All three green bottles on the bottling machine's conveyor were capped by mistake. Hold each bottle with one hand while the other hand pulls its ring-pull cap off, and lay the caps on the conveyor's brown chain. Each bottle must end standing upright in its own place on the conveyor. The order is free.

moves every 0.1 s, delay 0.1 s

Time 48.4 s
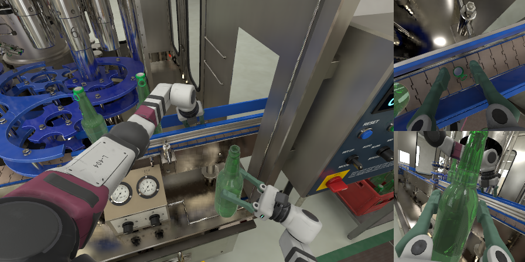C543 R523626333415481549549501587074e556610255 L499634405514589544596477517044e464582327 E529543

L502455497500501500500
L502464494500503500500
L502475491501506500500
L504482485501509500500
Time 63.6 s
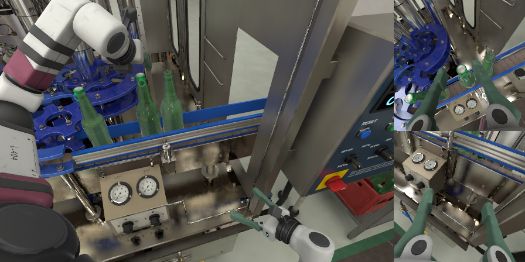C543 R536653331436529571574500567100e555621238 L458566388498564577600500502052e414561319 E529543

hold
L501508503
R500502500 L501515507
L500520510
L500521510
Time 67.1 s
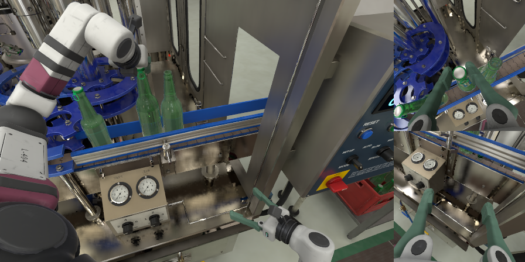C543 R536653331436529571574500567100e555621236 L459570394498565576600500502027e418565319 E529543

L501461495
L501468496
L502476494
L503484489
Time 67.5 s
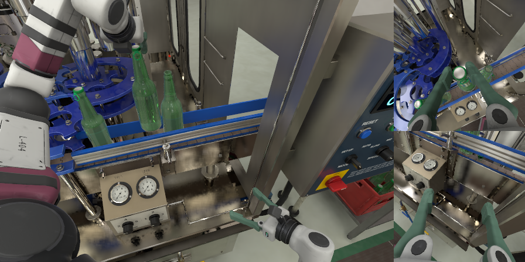C543 R536653331436529571574500567100e555621237 L459556394498565576600500502027e421558323 E529543

L505490479
L508495471
L512497466501501499500
L515497465500502499500
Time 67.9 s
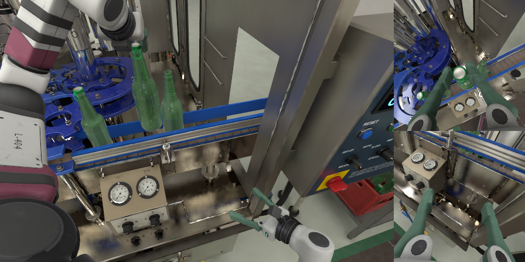C543 R536653331436529571574500567100e555621237 L462553385498564577600500502027e421555322 E529543

L519496471500505500500
L523495480500508500500
L527495487500510500500
L530495491500513500500
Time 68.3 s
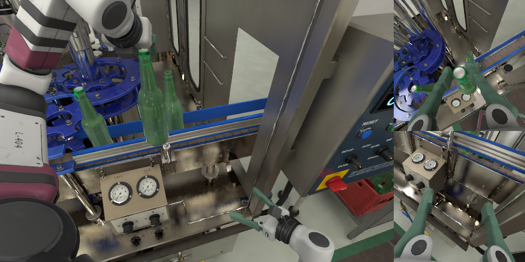C543 R536653331436529571574500567100e555621237 L470551375505564577600500493027e421555323 E529543

L535497492500515500500
L539499490501517499500
L542504488501518499500
L542510487500519500500
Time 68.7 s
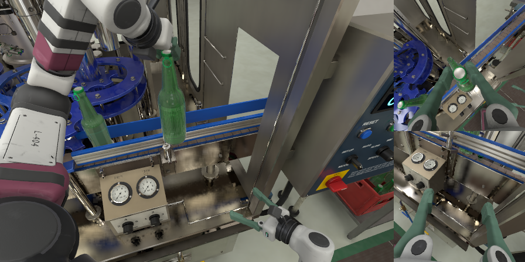C543 R536653331436529571574500567100e555621237 L484551372520564574596500473027e429558327 E529543

L541518485500519500500
L538525484500519500500
L535531482500519500500
L532537480500518500500
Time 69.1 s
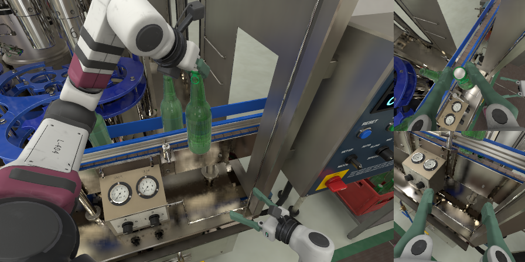C543 R536653331436529571574500567100e555621237 L503561366542564564583500444027e437567329 E529543

L528541480500518499500
L526543479500518499500
L523544478500517500500
L521544477500515500500
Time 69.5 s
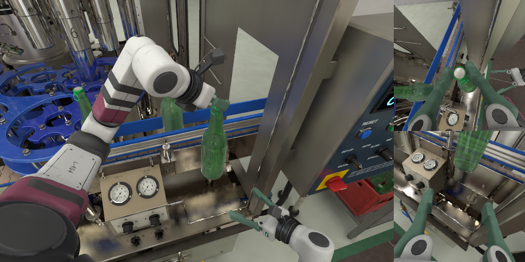C543 R536653331436529571574500567100e555621237 L516580358558564550565500424027e442584324 E529543

L518541477500514499500
L514538478500513499500
L511532480500511500500
L509526482500509500500
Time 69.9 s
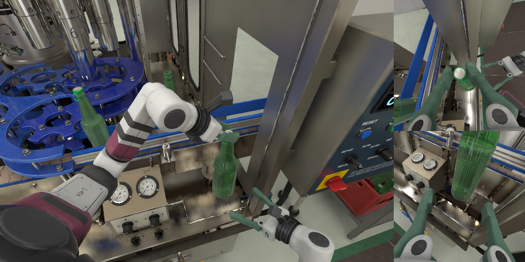C543 R536653331436529571574500567100e555621237 L524599349567564537549500413027e444601314 E529543

L510519483500507500500
L512514481500505500500
L517508476
L522504472500501500500
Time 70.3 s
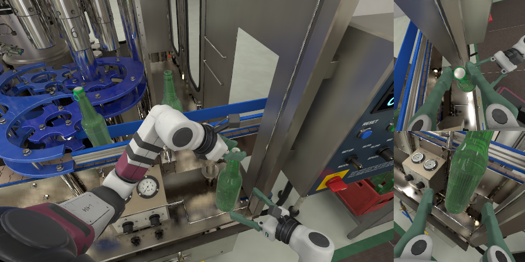C543 R536653331436529571574500567100e555621237 L529607342570564531540500408027e449610305 E529543

L522500472
L519499475500501499500
L514498481
R499501499500500500460 L509498487
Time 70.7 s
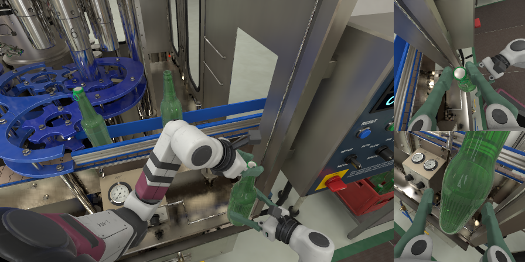C543 R536653331436529571574500567100e554621237 L537608333570564531540501408027e462617296 E529543

R499501500500500500460 L504498493
R499501500500500500460
hold
hold
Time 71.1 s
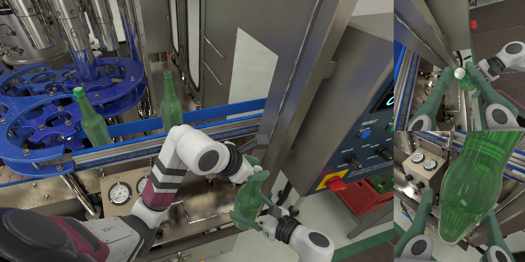C543 R536653331436529571574500567100e555621237 L540608330570564531539500408027e467619293 E529543

hold
hold
hold
R500500499500500500460
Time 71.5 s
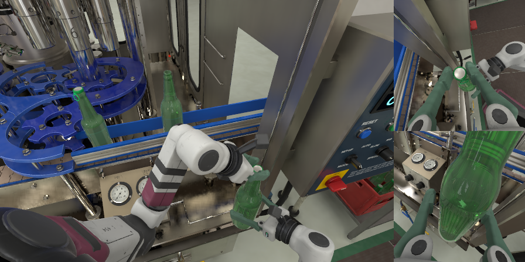C543 R536653331436529571574500567091e555621237 L540608330571564530539500408027e467618293 E529543

R500500499500500500460
R499501499500500500460
R499501499500500500490
R500501499500500500490
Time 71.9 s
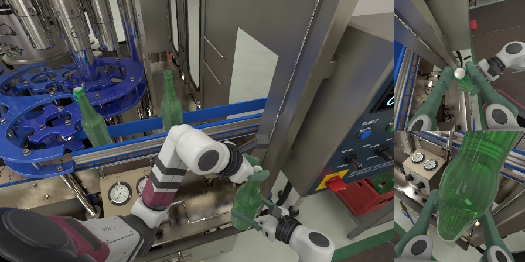C543 R536653331435529571574501567079e555621237 L540608330570564530539500408027e467618293 E529543

R500500499500500500490
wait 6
L498499497
hold
R500500499500500500500 L498499498
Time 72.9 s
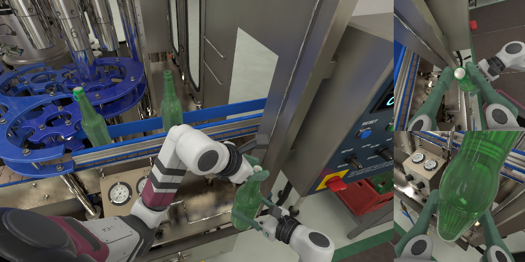C543 R536653331435529571574500567078e555621237 L540608329571564531539500408027e466618293 E529543

hold
hold
L499501498500500500525
hold
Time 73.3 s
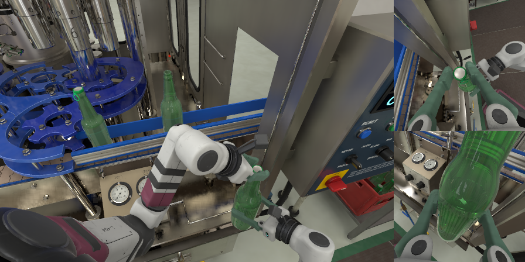C543 R536653331436529571574500567078e555621237 L540608329571564530539500408027e466619293 E529543

hold
hold
hold
hold
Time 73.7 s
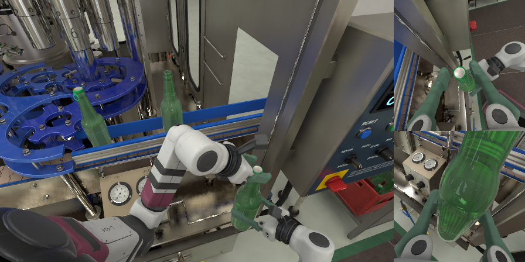C543 R536653331435529571574501567078e555621237 L540608329571564530539500408047e466619293 E529543

hold
L500501499
L499500498
L493494496
R500500499 L485489493500500500492
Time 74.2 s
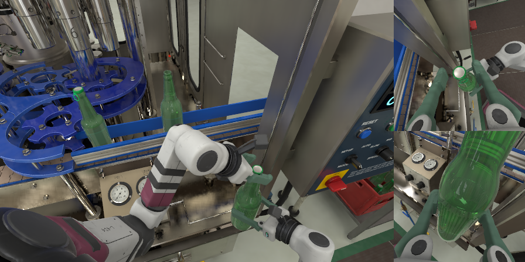C543 R536653331435529571574500567078e555621237 L540608329571564530539500408052e466619293 E529543

R502502498501500496500 L480491489498500501500
R506505497502500492500 L478498486496499501500
R510509497504500489500 L480514484494497500500
R512511496504500487500 L482530483492496500500
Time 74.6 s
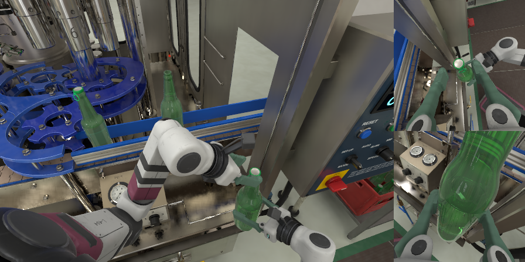C543 R538655331438533571574493567078e555621236 L531605324570565529541497409048e459617297 E529543

R514513496504500485500 L483539482490496501500
R514513496505500484500 L483544481488495501500
R514513496505500483500 L483544481488495501500
R514513496504500483500 L484539483490496501500
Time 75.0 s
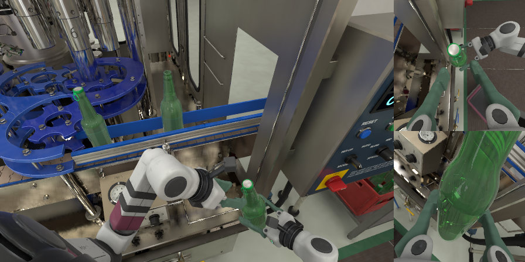C543 R544661330447541574569471566078e556622234 L524623317567570523547482414044e449623282 E529543

R514513496504500484500 L487530487492497501500
R514512497505500484500 L491521491495498501500
R514512497505500485500 L496511495497499500500
R513512496504500486500
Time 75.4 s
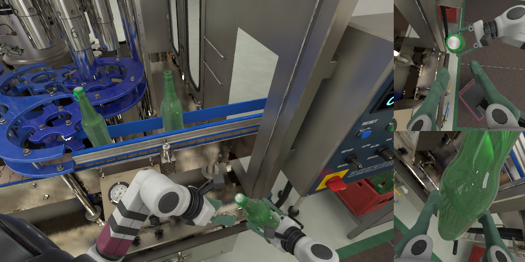C543 R549666329457547577561453564078e556623232 L519634313566573518551475418044e444626269 E529543

R511509497503500489500
R507506498502500492500
hold
hold
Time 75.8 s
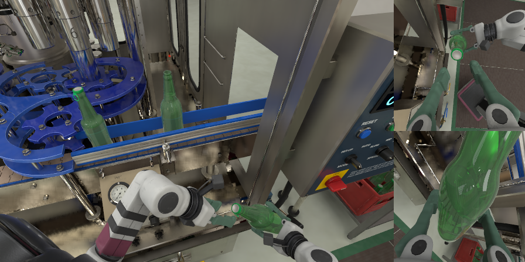C543 R554671328465551579551440561078e556624230 L519634313566573517551473418044e443626269 E529543

R500499499
hold
L501502499500500500497
L507508500500500501500
L514515502500500502494
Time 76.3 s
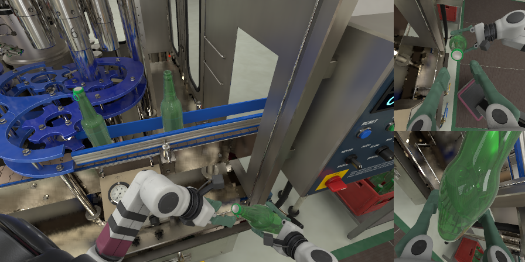C543 R554671327465551579551440561078e556624230 L519634313566573517551473418044e444626269 E529543

L517519503
L518520503
L515518502
L511515502
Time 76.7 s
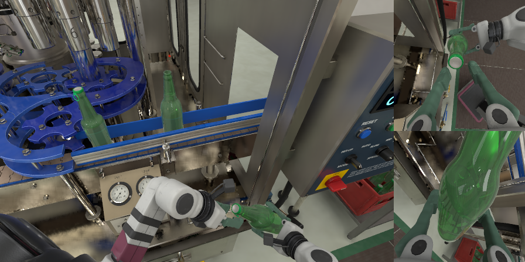C543 R554671328465551579551440561078e556624230 L526642314564575517552474418038e453627265 E529543

L505509501
hold
hold
hold
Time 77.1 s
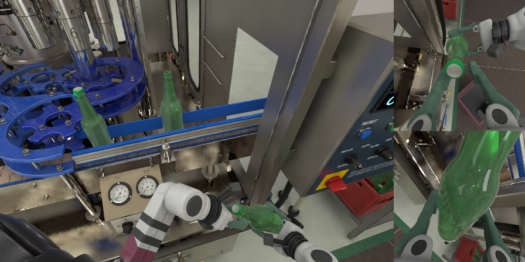C543 R554671327465551579551440561078e556624230 L530646315565574517552474418038e457627263 E529543

hold
hold
L501500499500500500490
L501500500500500500462
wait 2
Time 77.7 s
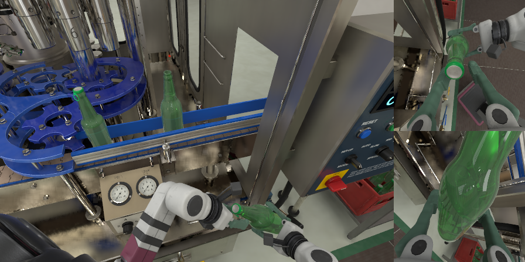C543 R554671328465551579551440561078e556624230 L530646315564574517552474418038e457627263 E529543

hold
hold
hold
L500500499
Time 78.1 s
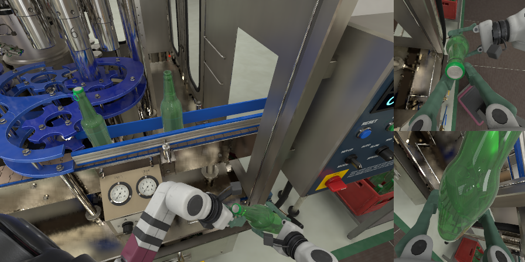C543 R554671328465551579552440561078e556624230 L530646315564575517552474418015e457627263 E529543

hold
hold
hold
L498499499
L497497498
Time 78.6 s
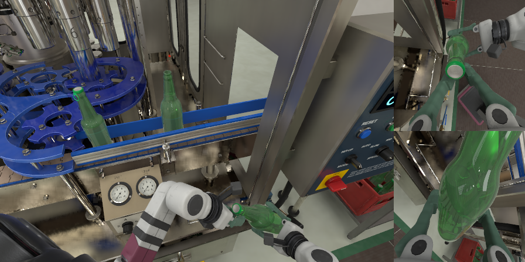C543 R554671328465551579552440562078e556624230 L530646315564575517552474418012e457627263 E529543

L496496498
L495495498
L495495498
R503502498500501498500 L495494497
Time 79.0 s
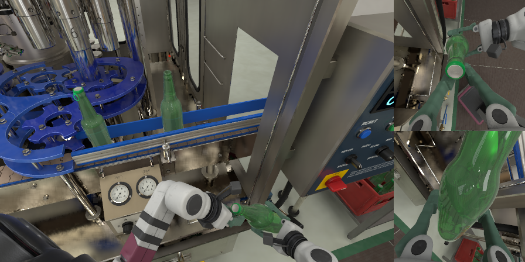C543 R553670328464550579552440561078e556624230 L529645315564575517552474418012e457627264 E529543

L494493497
L493492497
L493494497
L496496498
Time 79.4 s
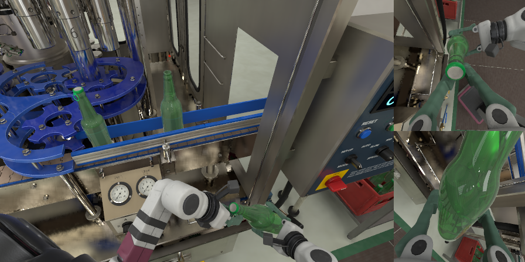C543 R554670327466551579552440561078e556624230 L528643315564575517552474418012e455627264 E529543

L496496498
L494494498
L489488496
L485483495
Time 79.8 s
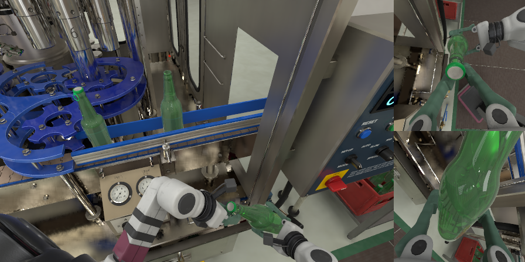C543 R554670327466551579552440561078e556624230 L526641314564575517552474418012e453627265 E529543

L484484495
L487488496
L493494497
hold
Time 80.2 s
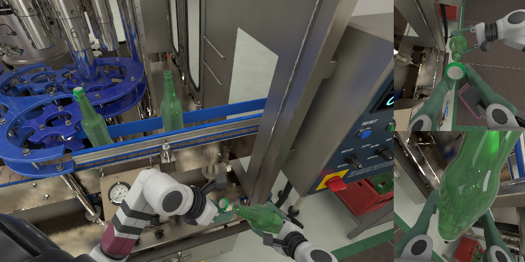C543 R554670327466551579551440561078e556624230 L520634313564574517552474418012e445626270 E529543

hold
hold
R497497500500500503500 L493499506499497502500
R494494500499500506500 L484497515496494504500
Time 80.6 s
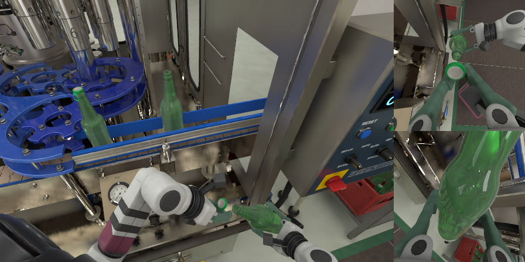C543 R554670327466551579551440561078e555624230 L519633312564575517552474418012e445626270 E529543

R491492501498500509500 L477495524494491507500
R490490502497500510500 L472494531493489509500
R489490502497500511500 L469492533492487509500
R490489502498500511500 L468490532492486509500
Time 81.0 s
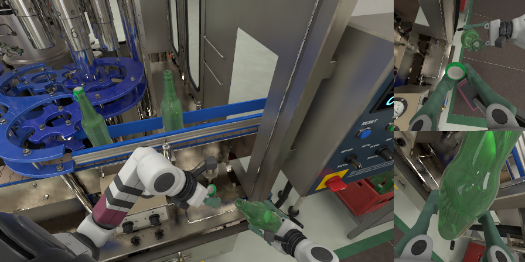C543 R551668328460549577558448563078e556623231 L512631321556581518562473426012e437619287 E529543

R490489501498500511500 L468488531493486510500
R490489500497500511500 L467487530493486510500
R490490500497500511500 L467487530493486510500
R490489501498500511500 L466488531493485510500
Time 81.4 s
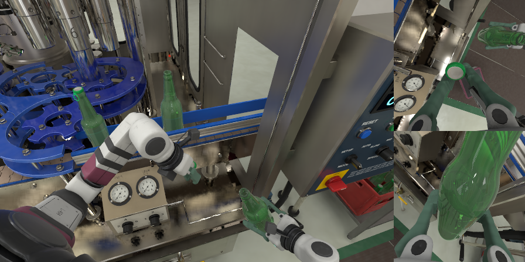C543 R546663329451545575567464565078e556623233 L496626337538591517581476447012e429606303 E529543

R490489502498500511500 L466488531494485509500
R490490502497500511500 L465489530494485509500
R490490501497500511500 L464491530494485509500
R490489500498500511500 L463493531494484508500
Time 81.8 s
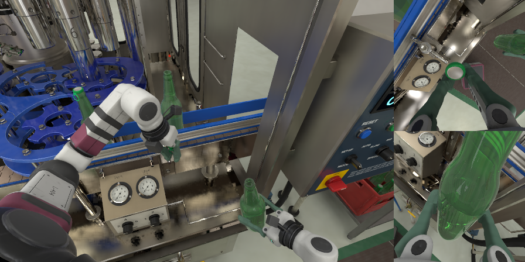C543 R542659330444539573571477566078e556622235 L483621349524596514592482466012e425593312 E529543

R490489501498500511500 L463495531495484508500
R491490501497500510500 L462498532496485509500
R492492501498499508500 L462500531496485509500
R494493500499500506500 L461501531496484509500
